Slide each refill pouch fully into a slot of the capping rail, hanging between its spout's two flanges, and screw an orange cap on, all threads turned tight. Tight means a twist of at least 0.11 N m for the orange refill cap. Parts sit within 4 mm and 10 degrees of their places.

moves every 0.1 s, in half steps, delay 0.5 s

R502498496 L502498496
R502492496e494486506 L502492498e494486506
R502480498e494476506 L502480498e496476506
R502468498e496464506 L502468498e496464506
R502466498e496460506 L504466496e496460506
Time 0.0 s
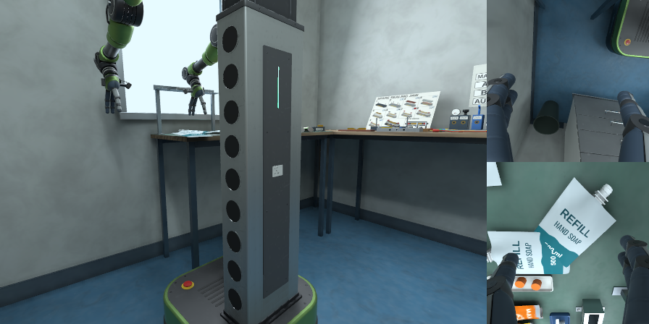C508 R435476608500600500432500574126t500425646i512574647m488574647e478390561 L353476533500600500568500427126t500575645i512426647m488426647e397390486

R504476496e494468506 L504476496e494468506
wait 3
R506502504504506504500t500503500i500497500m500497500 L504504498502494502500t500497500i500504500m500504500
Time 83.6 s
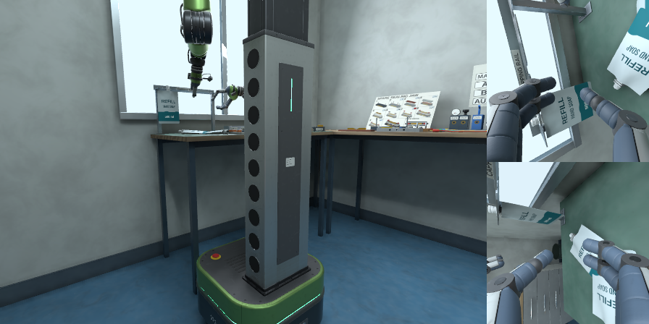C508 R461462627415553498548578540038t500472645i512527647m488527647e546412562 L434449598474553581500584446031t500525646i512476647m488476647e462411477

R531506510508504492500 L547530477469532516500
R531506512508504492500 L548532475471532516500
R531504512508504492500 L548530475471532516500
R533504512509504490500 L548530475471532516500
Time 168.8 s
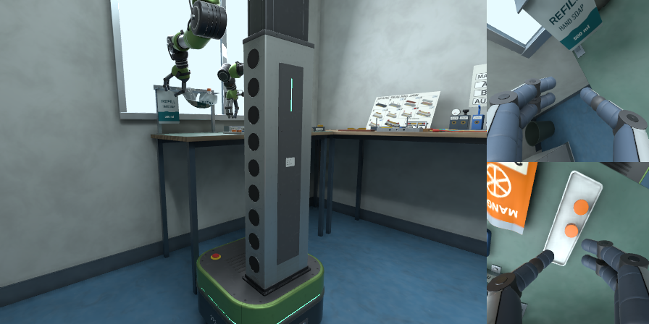C508 R486484605501600500460501408035t500473645i512526647m488525646e556411552 L410451571444567549580559511032t500525646i512476647m488476647e472409469

hold
hold
R500512500
R498526502
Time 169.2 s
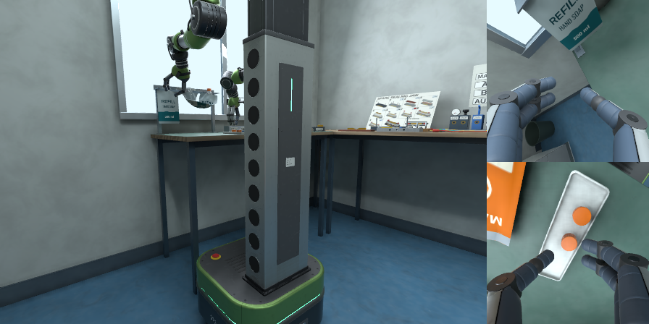C508 R487492604500600500462500407035t500473645i512526647m488525646e555411552 L409451571444567549580559511032t500525646i512476647m488476647e472409469

R498536502
R500536500
R500530500
R500522498
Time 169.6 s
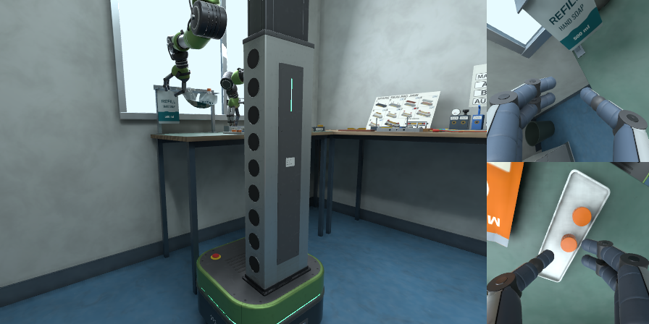C508 R487492604499600500462500407035t500473645i512526647m488525646e555411552 L410451571444567549580559511032t500525646i512476647m488476647e472409469

R502512498
R502506498
hold
hold
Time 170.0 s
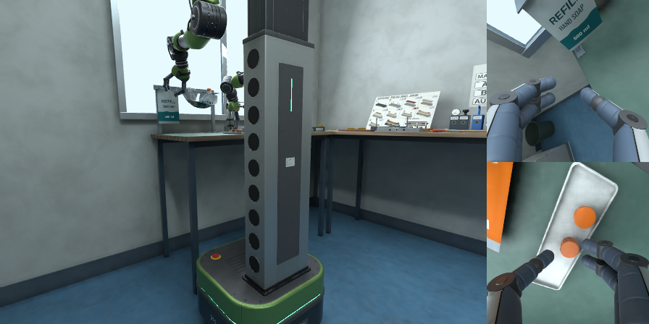C508 R487499604500600500462500408035t500473645i512526647m488525646e553412553 L409451571444567549580559511032t500525646i512476647m488476647e472409469

hold
R502502498t500504500i500496500m500496500
R502504498t500508500i500492500m500493500
Rt500504499i500497499m500497499
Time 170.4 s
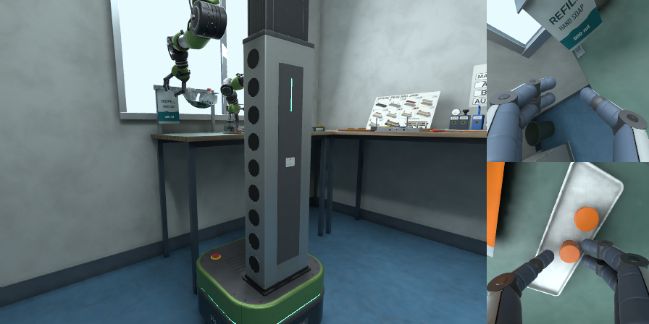C508 R487500604500600500462500407035t500473645i512526647m488525646e552412554 L410451571444567549580559511032t500525646i512476647m488476647e472409469

Rt500509497i500492498m500492498
Rt500514495i500489497m500488497
Rt500512496i500490497m500490497
Rm500492498
hold
R500490498
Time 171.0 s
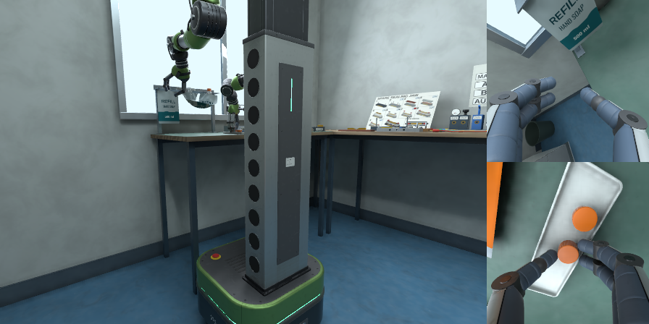C508 R487501604499600500462500407024t500479645i512520646m488521646e552412554 L410451571444567549580559511032t500525646i512476647m488476647e472409469

R500476498
R500458498
R500444500500498498500
R490428505496492496500
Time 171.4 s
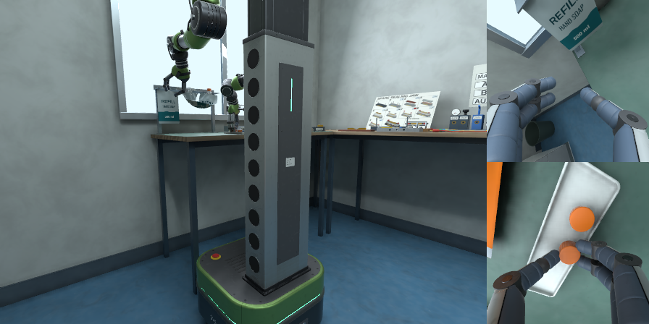C508 R487501604499600500462500407018t500483644i512518646m488518646e552412554 L410451571444567549580559511032t500525646i512476647m488476647e472409469

R473414510492484494500
R453404519490478493500
R436400526490472495500
R424400532492470500500
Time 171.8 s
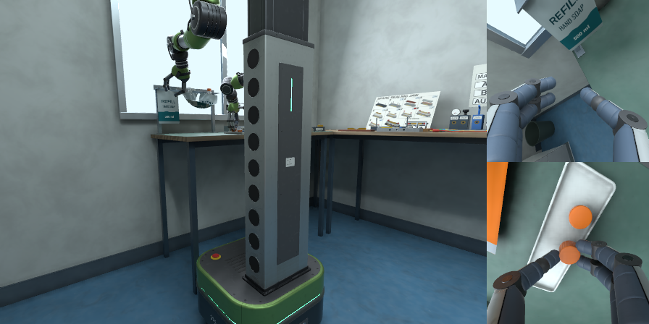C508 R487497604499600500462500407018t500483644i512518646m488517646e554412553 L409451571444567549580559511032t500525646i512476647m488476647e472409469

R420402533494468504500
R418402533494468504500
R418404533496468506500
R416404533498466506500
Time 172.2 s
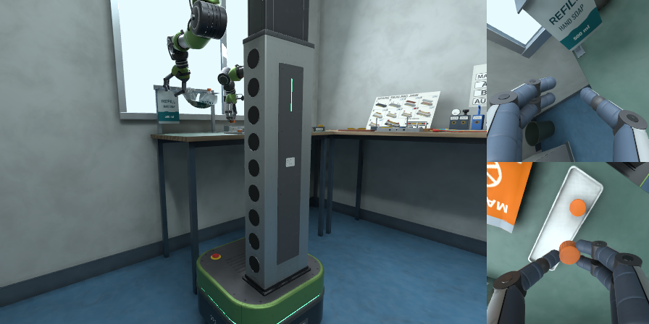C508 R482482606503600496471497404018t500483644i512518646m488517646e550412555 L410451571444567549580559511032t500525646i512476647m488476647e472409469

R418406533500466506500
R416406533500464506500
R418406535502464508500
R416406535504462508500
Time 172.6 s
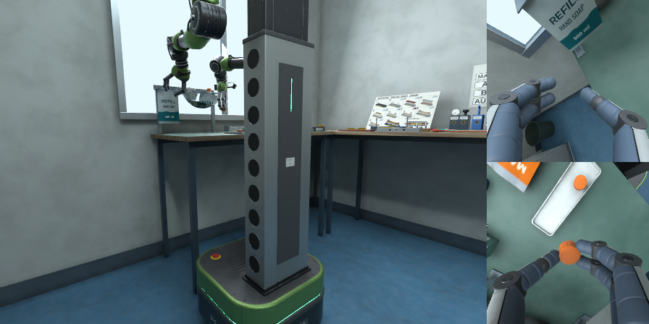C508 R468465612503600492489493401018t500483644i512518646m488517646e539411560 L409451571444567549580559511032t500525646i512476647m488476647e472409469

R416406535506460508500
R414408537506458506500
R413414541508458504500
R413424545508458502500
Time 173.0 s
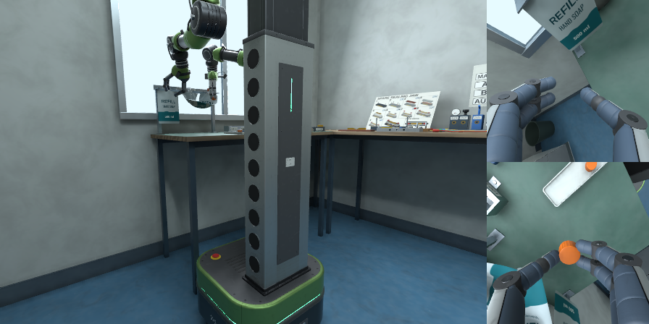C508 R453449619501600492510492401018t500483644i512518646m488517646e527409567 L409451571444567549580559511032t500525646i512476647m488476647e472409469

R415438547508458502500
R423456548506460502500
R433472544504464500500i500490497m500491497
R452486539504472500500t500510497
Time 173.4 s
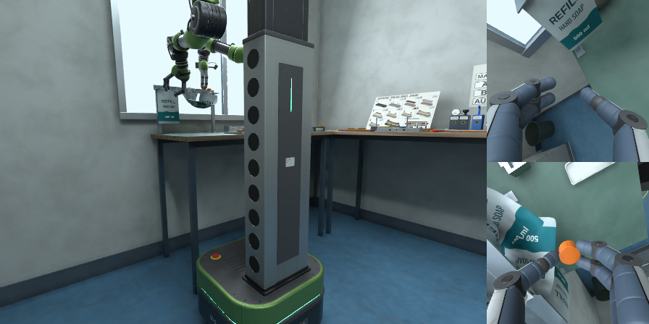C508 R438433625499600495534496406018t500483644i512518646m488517646e515404574 L409451571444567549580559511032t500525646i512476647m488476647e473409469

R468492530502480500500i500489497
R485498517502490500500
Rt500508497i500492497m500493497
R500498500
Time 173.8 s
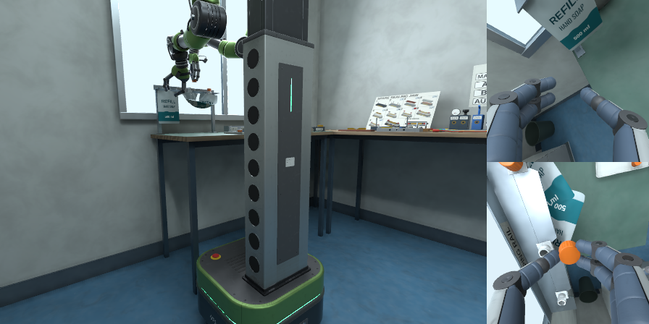C508 R423423634499600499556499417018t500483644i512518646m488517646e503397581 L409451571444567549580559511032t500525646i512476647m488476647e473409469

R502498498t500509497
Rt500507498i500494498m500495499
hold
hold
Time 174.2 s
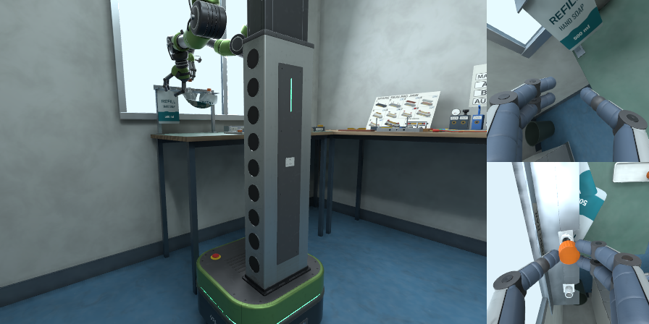C508 R417422639500600500565500424018t500482644i512518646m488517646e500394584 L409451571444567549580559511032t500525646i512476647m488476647e473409469

hold
R504500500
hold
hold
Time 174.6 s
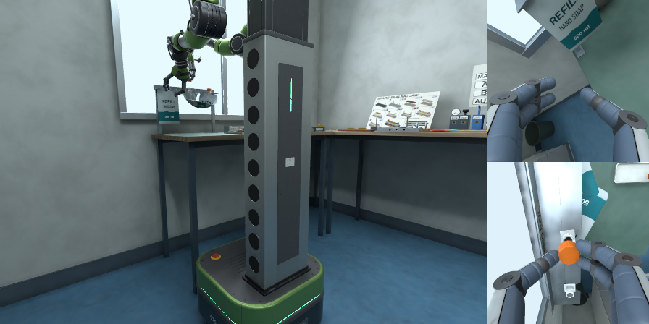C508 R417422639500600500565500424018t500482644i512518646m488517646e500394584 L409451571444567549580559511032t500525646i512476647m488476647e473409469

hold
R500518498
R498536496
R498548496
R500542496
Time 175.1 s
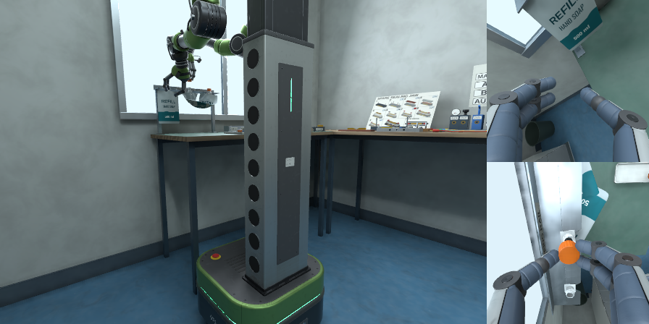C508 R417422639500600500565500424019t500482644i512518646m488517646e500394584 L409451571444567549580559511032t500525646i512476647m488476647e473409469

R500532498
R502524498
R502520498
R504516498
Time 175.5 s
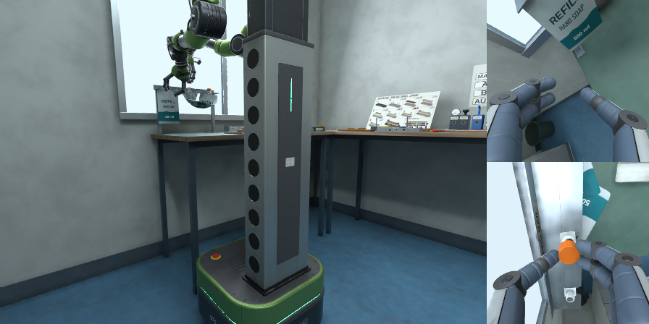C508 R417427639500600500565500424019t500482644i512518646m488517646e501394583 L409451571444567549580559511032t500525646i512476647m488476647e473409469

R502510498500514500500
R502504500500534500500
R502502500500566500500i500493498m500494498
R502502500500594500500t500509497i500492497m500493497
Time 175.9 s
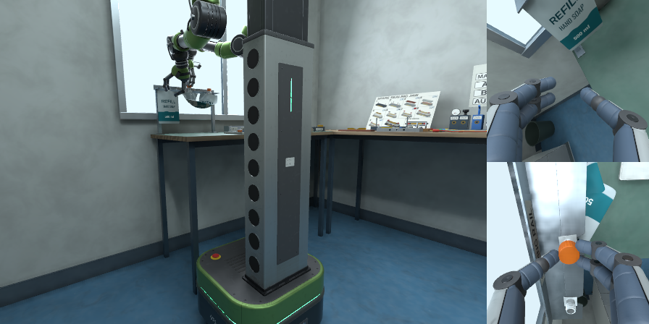C508 R417433639500600500565500424019t500482644i512518646m488517646e501395583 L409451571444567549580559511032t500525646i512476647m488476647e473409469

R502502500500612500500t500511496i500491497m500492497
R502502498500618500500i500490497m500492497
R502500498502620500500t500512496i500491497
R502500498502620498500
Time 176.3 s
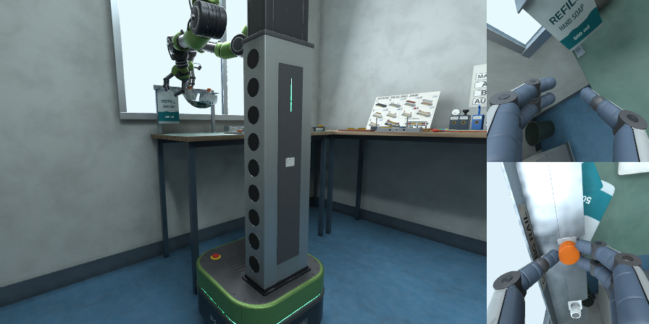C508 R417434639500600500551500414018t500482644i512518646m488517646e500394582 L410451571444567549580559511032t500525646i512476647m488476647e473409469

R502500498502620498500
R502500498500616498500
R502498498500598498500
R502498500500574498500
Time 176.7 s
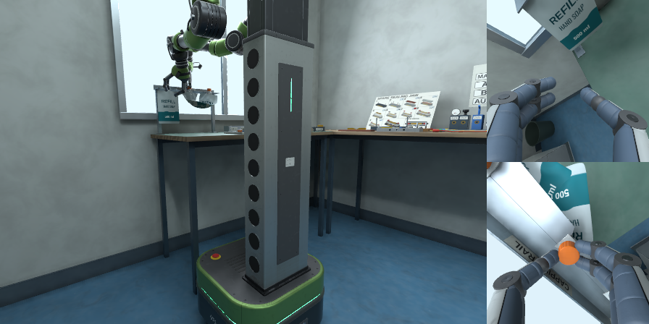C508 R417434639499600499487499401017t500482644i512517645m488516645e492388583 L409451571444567549580559511032t500525646i512476647m488476647e473409469

R502498498500544500500
hold
hold
hold
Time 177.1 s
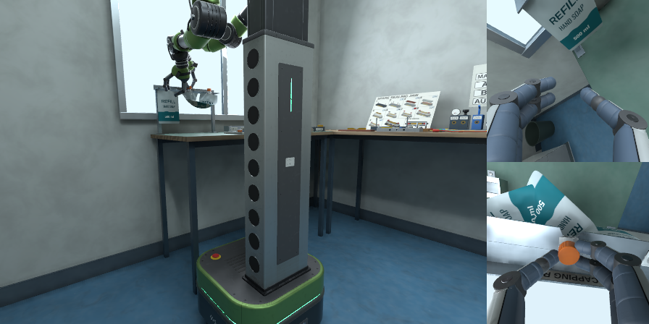C508 R417434639500600500428500431017t500482644i512517645m488516645e482377588 L410451571444567549580559511032t500525646i512476647m488476647e473409469

R502500498500496500500t500510497i500493498m500495499
R502500498500490500500t500504499i500497499m500498499
R502500498500480500500t500499500i500501500m500501500
R502500498500464500500t500498500i500502500m500502500
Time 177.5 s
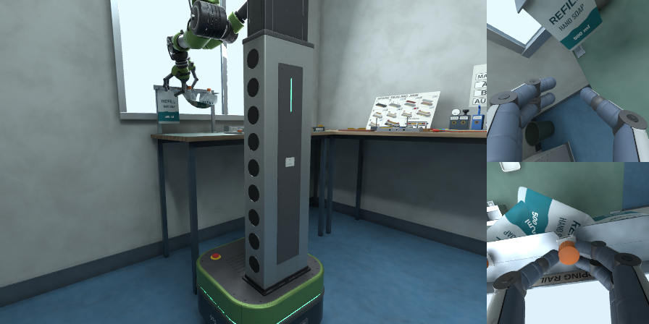C508 R417434639500600500416500446017t500482644i512517645m488516645e480373590 L409451571444567549580559511032t500525646i512476647m488476647e473409469

R502500498500436500500t500497500i500503500m500503500
R502500498500408500500t500497500i500504500m500504500
R502498498500390500500i500503500
R504498498500384500500
R504498498500382500500t500498500i500502500m500503500
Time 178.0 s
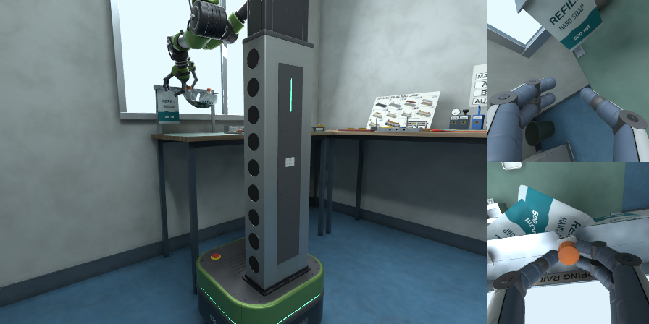C508 R417434639500600500420500440020t500480645i512518646m488517645e481375589 L409451571444567549580559511032t500525646i512476647m488476647e473409469

R504500500500382502500i500502501m500503501
R504500500500382502500t500498501i500502501m500503501
R504500500502386502500m500503501
R504498500502398502500i500501500
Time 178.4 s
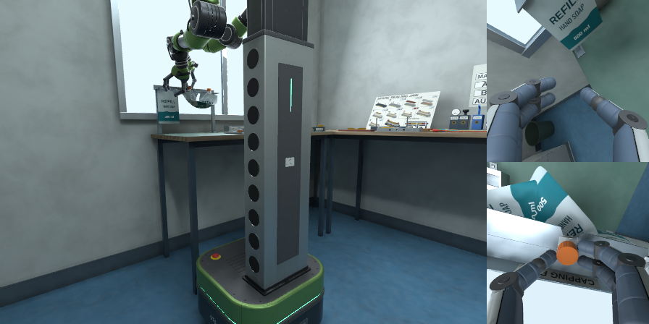C508 R417434639500600499462500408027t500477645i512522646m488520645e489386584 L409451571444567549580559511032t500525646i512476647m488476647e473409469

R504498500502416502500t500499500
R504498500500448500500
R502500498500474500500
R502498498
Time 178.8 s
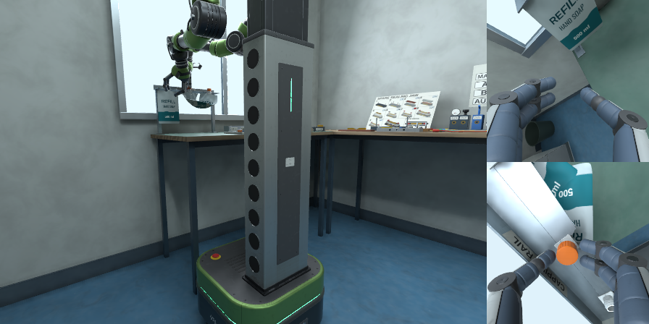C508 R417435639500600499530499405032t500475645i512524646m488523646e499393582 L409451571444567549580559511032t500525646i512476647m488476647e473409469

hold
hold
R504498500500504500500t500504500i500496500m500496500
R502500500500508500500t500505500
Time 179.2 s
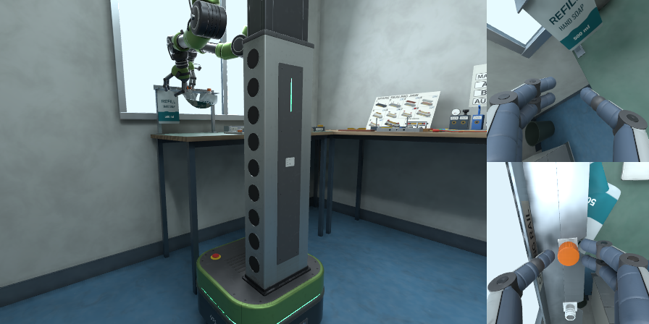C508 R417435639500600500569500428034t500474646i512525646m488525646e502396583 L409451571444567549580559511032t500525646i512476647m488476647e473409469

R502500500500510500500t500505500i500496500m500496500
R502500498500512500500t500505500i500495500m500496500
R502498498500532500500t500502499i500499500m500499500
R502498498500558500500t500507498i500495499m500495499
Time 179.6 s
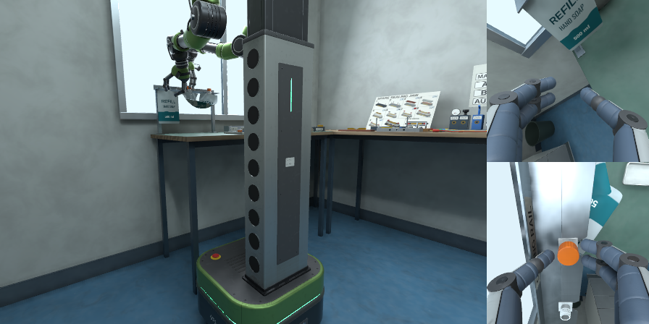C508 R417434639500600500570500429033t500474646i512524646m488524646e502396583 L409451571444567549580559511032t500525646i512476647m488476647e473409469

R502498498500586500500t500513495i500491497m500491497
R502498498500602500500t500514494i500489496m500489496
R502498500502612500500t500512495m500491497
R502498500502616500500t500511496m500491497
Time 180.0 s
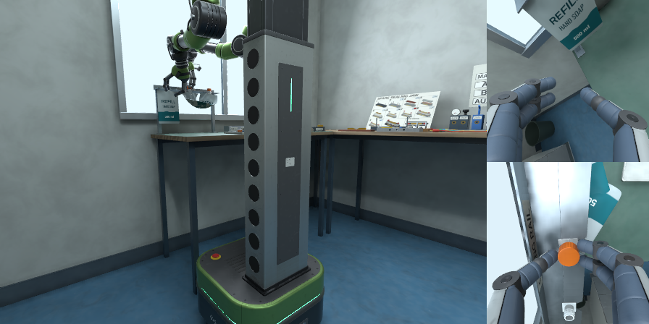C508 R417435639500600500564500423023t500480646i512519646m488520646e502395582 L409451571444567549580559511032t500525646i512476647m488476647e473409469

R500498500502616498500
R500498500500616498500i500489497
R500498498500616498500
R502498498500614500500
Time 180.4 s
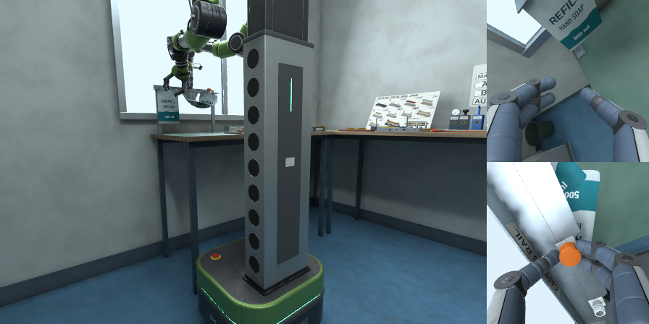C508 R417435639500600499514499401018t500483644i512518646m488518646e496392582 L409451571444567549580559511032t500525646i512476647m488476647e473409469

R502496498500598500500
R502498498500576500500
R502498498500546498500i500491497m500492498
Rt500510497m500493498
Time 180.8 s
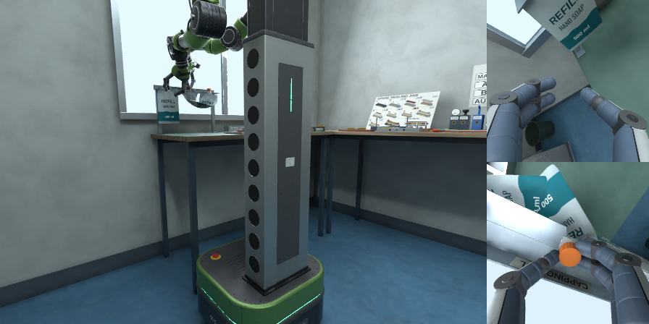C508 R417435639500600500448500415018t500483644i512518646m488517646e486382586 L409451571444567549580559511032t500525646i512476647m488476647e473409469

hold
Ri500492497
Rt500509497m500494498
Rt500507498i500495499m500496499
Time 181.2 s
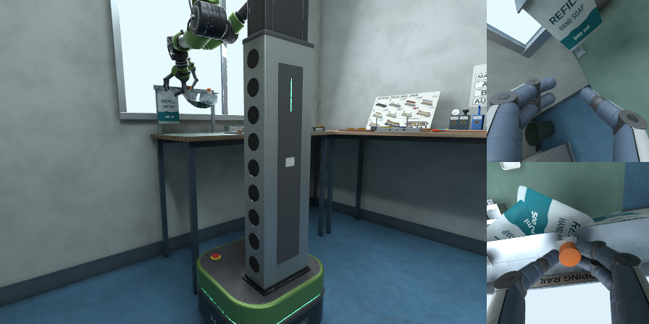C508 R417435639500600501414500450018t500483644i512518646m488517646e479372590 L409451571444567549580559511032t500525646i512476647m488476647e473409469

R502498498500496502500t500502500i500498500m500499500
R502498498500490502500t500499500i500501500m500501500
R502498498500478500500t500498500i500502500m500502500
R502498498500464500500t500497500i500503500m500503500
R502500498500434500500t500496500i500505500m500505500
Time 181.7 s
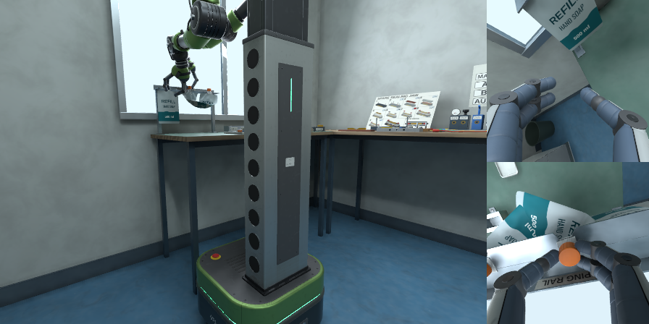C508 R417435639501600500412501452018t500482645i512517646m488517646e478371591 L409451571444567549580559511032t500525646i512476647m488476647e473409469

R502500498498406500500t500495500i500505500m500505500
R504500498500386500500m500504500
R504498498500380500500
R506498498502378502500m500502500
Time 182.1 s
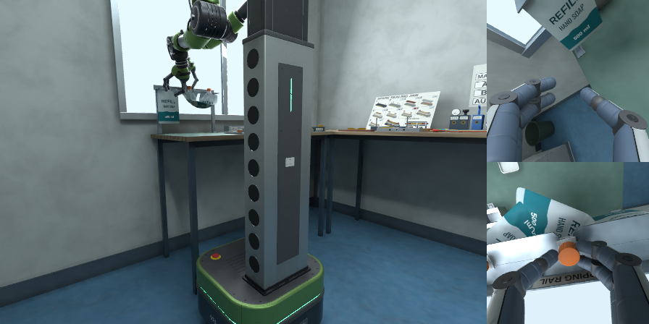C508 R417435639500600500418500443023t500479645i512520646m488519646e480373590 L409451571444567549580559511032t500525646i512476647m488476647e473409469

R504498500500376502500i500501500
R504498500500376502500
R504498500500378500500
R504498500502394500500
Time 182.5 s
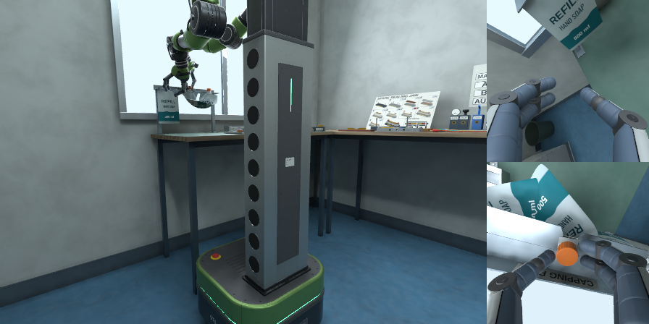C508 R417435639500600499465500406033t500474645i512524646m488524646e488385585 L409451571444567549580559511032t500525646i512476647m488476647e473409469

R502498500502412502500
R502498500502446502500
hold
R504500498500492500500
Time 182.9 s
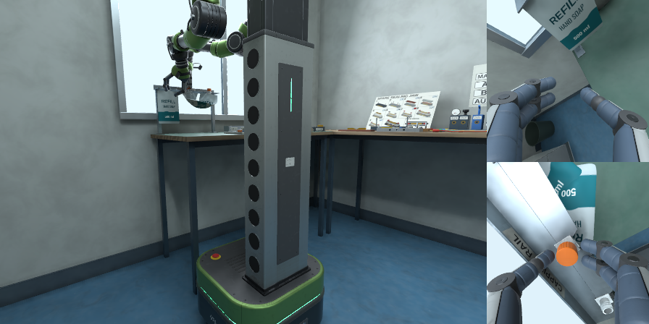C508 R417435639500600499537499407034t500474645i512525646m488525646e498393582 L409451571444567549580559511032t500525646i512476647m488476647e473409469

hold
hold
R502498500500506500500t500504500i500496500m500497500
R502498500500510500500i500495500m500496500
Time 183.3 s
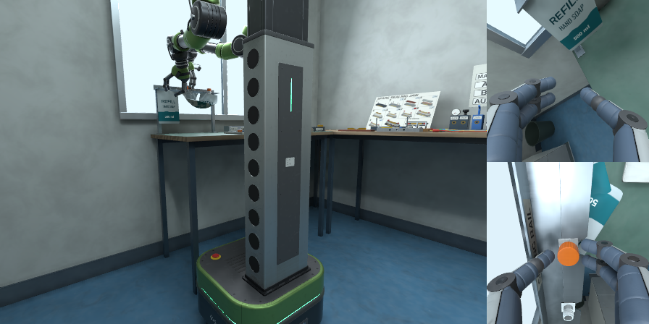C508 R417435639500600500570500429034t500474645i512525646m488525646e502396583 L409451571444567549580559511032t500525646i512476647m488476647e473409469

R502498500500510500500t500504500
R502498498500512500500t500504500i500495500m500496500
R502498498500530500500t500504500m500496500
R502498498500556500500t500501500i500499500m500500501
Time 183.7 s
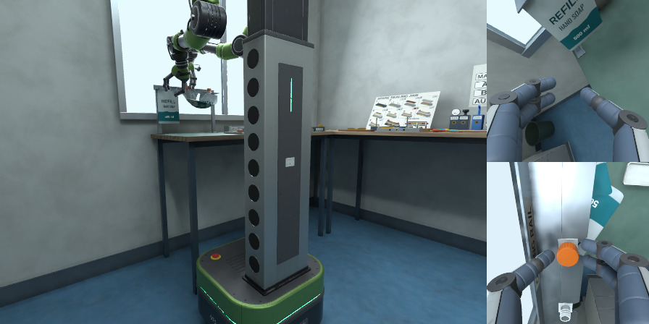C508 R417435639500600500570500429033t500475645i512525646m488525646e503396583 L409451571444567549580559511032t500525646i512476647m488476647e473409469

R502500498500584500500t500506498i500496499m500497499
R502500498500602500500t500509497i500493498m500494498
R502498500500612500500t500505498i500497499m500497499
R502498500502616500500t500505498i500495498m500496499
